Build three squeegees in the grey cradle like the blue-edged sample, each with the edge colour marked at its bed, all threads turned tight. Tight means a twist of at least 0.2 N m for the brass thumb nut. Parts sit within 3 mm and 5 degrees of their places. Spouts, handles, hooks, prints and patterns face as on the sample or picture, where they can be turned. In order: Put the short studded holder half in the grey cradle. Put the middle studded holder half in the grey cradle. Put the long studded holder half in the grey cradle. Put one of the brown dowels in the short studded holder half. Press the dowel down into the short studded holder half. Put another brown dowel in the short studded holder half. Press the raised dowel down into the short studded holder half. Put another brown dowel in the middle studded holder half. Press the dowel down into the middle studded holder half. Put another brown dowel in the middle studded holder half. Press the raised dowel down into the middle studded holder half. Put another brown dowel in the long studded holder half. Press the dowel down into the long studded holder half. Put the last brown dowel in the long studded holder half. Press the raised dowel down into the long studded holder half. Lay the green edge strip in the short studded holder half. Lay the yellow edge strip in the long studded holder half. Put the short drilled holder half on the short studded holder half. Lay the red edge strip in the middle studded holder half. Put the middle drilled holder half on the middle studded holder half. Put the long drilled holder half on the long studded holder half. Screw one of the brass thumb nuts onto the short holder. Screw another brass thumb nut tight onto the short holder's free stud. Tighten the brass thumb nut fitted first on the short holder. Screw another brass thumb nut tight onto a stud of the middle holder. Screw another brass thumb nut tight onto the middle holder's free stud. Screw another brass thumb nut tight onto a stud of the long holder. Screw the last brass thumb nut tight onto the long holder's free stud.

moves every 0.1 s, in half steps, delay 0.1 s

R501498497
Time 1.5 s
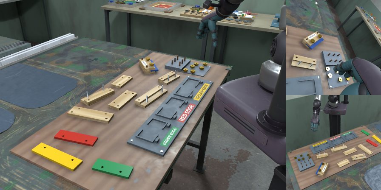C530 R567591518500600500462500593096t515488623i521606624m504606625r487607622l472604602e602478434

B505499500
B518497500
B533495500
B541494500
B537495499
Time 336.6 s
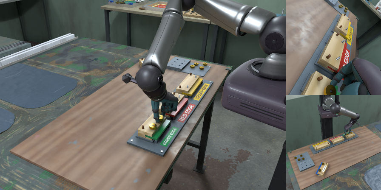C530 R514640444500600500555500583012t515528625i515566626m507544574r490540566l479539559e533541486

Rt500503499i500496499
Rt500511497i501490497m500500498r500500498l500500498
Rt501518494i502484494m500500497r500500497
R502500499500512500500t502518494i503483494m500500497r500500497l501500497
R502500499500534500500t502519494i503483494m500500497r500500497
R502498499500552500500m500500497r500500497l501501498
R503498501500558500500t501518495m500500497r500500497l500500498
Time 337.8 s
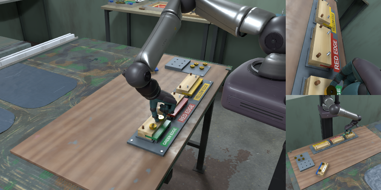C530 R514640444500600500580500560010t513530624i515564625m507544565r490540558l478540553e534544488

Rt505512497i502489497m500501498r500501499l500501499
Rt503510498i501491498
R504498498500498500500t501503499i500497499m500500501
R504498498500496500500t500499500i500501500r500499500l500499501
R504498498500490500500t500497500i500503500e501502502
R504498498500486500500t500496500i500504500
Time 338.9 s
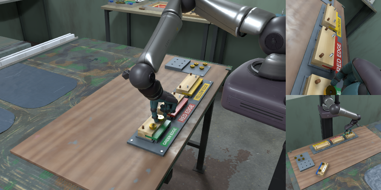C530 R514640444500600500571500570017t514524624i515569625m507543569r490541560l479540554e534543487

R503498501500480500500m499500502r500500502l500499504
Rm500500502r500500502l500500502
Rm500500502l500500502
R504500498500496500500r500500502
Rr500500502
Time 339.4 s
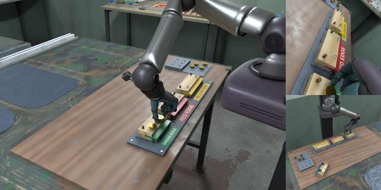C530 R514640444500600500564500577018t515524624i515570625m506543573r490540564l478539559e534542486

hold
hold
Rt500504500i500496500
hold
Rt500504500i500496500
Rt500504500i500495500
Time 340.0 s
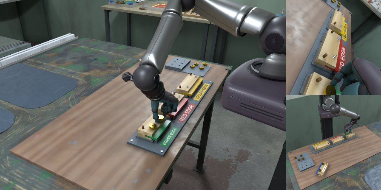C530 R515640444500600500563500577014t515526624i515568625m506543574r490540566l478539560e533542486

hold
R503498501t500499500i500499500
Rt501506498i501493498m500500499r500500499l500500499
Rt501514496i502487496m500500497r500500497l501500497
Rt502519494i503482494
Rm500500497r500500497
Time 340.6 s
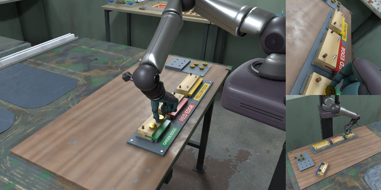C530 R515640444500600500563500577010t515529624i516564625m506543572r490540564l479539558e533542486

R503498501500504500500m500500497r500500497l501500497
R503498501500510500500t501517495m500500497
R502498499500512500500m500500497r500500497
Rm500500497r499500497l500500498
hold
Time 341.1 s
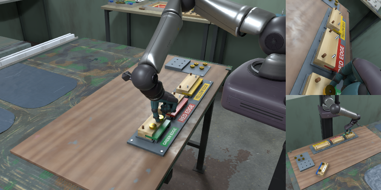C530 R514640444500600500567499574009t515529624i516564625m506543568r491540560l480539554e533542486

Rt502517495m500500497r500501498l500501498
R503498501
hold
Rt503522493i503478492m500501499r499501499l500501499
Rt505535485i506466484
R503498501501504502500t506541479i507460477r499501499
R503498501501522502500t507542478i508460477r500502499
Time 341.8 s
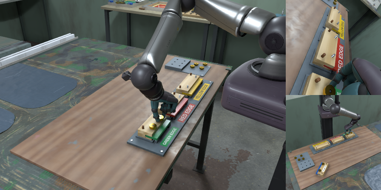C530 R514640444500600500568499574009t515530624i516563625m506544564r490542557l479541552e533543487

R502498499498542501500t508542478i509460477m500501499l500501499e510516513
R499500503498560501500i508462478
R499500503498568501500
R501500502501572502500
R501500502501572502500t516537480e527522528
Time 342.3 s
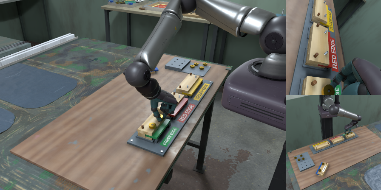C530 R515640444500600500585500553003t508535622i516561624m506545563r490543556l478542551e535545489

R500500500500564500500
R497502503499486503500t511525486i507469481
Rt508520489i506472483
Ri506472482
Rt509520488i506470481
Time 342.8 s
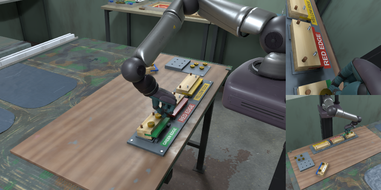C530 R516639444500600500593499536000t510554616i518549621m506545562r490543556l478542551e538546491

hold
Ri506473482
R490506498500500500500t510519488i506473481
Rt510516492i505476485m500500499r500501498l500501499
Rt508510494i505481490m500499500r500500499l501500500
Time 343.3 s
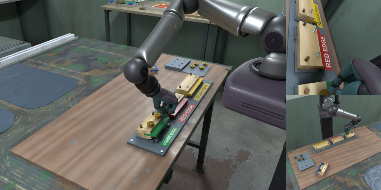C530 R517639444501600501591499541000t509555616i518546620m506546563r490543556l478542551e537545491

R490504498t506493502i502499500m500500502r500498504l500499501
Rt503474506i500518505m500498509r500496508l501498506
R491502499t502470506i499524506m500498510r500499507l501497508
R494498500t502473505i498525504r500499504
R496490502t506474505i497521502m500500504r500500502l500499504
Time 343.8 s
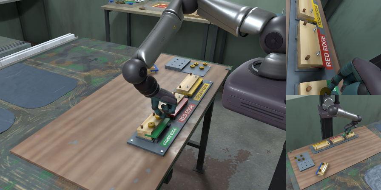C530 R516638444501600500591499541000t508540619i518564626m506544571r490541562l479540557e537545490

R498482501t509481504i498504500r500500502
R502472499t506492502i499497499r500500502
R504468498t501502501r500500502
R504468498t499506500
R504474500t498506500
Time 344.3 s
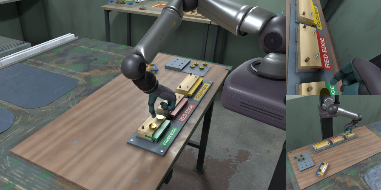C530 R515635444501600500591499541024t516519624i516571626m506544574r490540565l479539559e537543491

Rt499503500i499499499
hold
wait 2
R500504500499498503500
R500510500499496503500
R503516501499490503500
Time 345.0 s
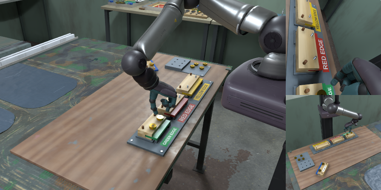C530 R515632444500600500591500541019t515523624i515570625m506544574r490541566l479539559e538541491

R503518501500486500500
R503518501500480500500
R500518500500476500500
R502516499500472500500
R502516499500470500500
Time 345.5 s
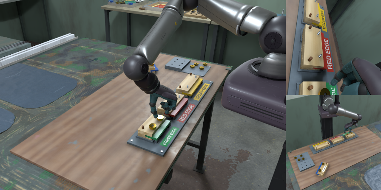C530 R515636444500600500586500550019t515523624i515570625m506544574r490541566l479539559e537542490

R502516499500470500500
R503516501500472500500
R500512500501480502500
hold
R503502501
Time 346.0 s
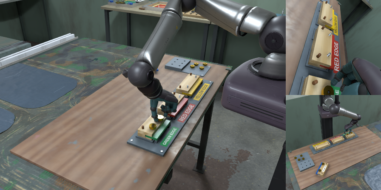C530 R515639444500600500575500566019t515523624i515570625m506544574r490541566l479539559e534543488

hold
R504498500500500500500
hold
R503498501
R499500503
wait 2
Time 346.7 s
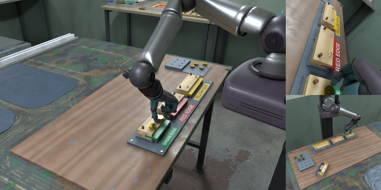C530 R515639444500600500574500567019t515523624i515570625m506544574r490541566l479539559e534543487

hold
R503498501
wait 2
Rt500504500i500497500
hold
Ri500497500
Rt500504500i500496500
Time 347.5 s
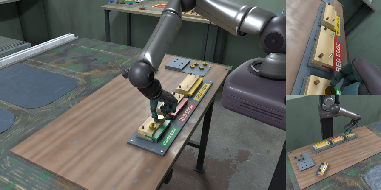C530 R514639444500600500574500567015t515526624i515568625m506544574r490541566l479539559e534543487

hold
Rt500499500i500496500
Ri500498500
Rt501507499i501495499
Rt501513497i501489497m500500497r500500497l501500497
Rt501509498i501493498
R503500501500502500500t501509498i501492498m500500497r500500497
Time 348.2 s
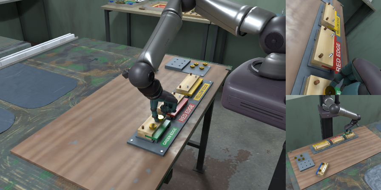C530 R514639444500600500574500567011t515528624i516564625m506544573r490541565l479539559e534543487

R503498501500508500500m500500497r500500497l501500497
R503498501500512500500m500500497
Rt501510498i501492498m500500497r500500497
Ri501491498m500500497r500500497l500500498
Rt501511497i501491497m500500497l500500498
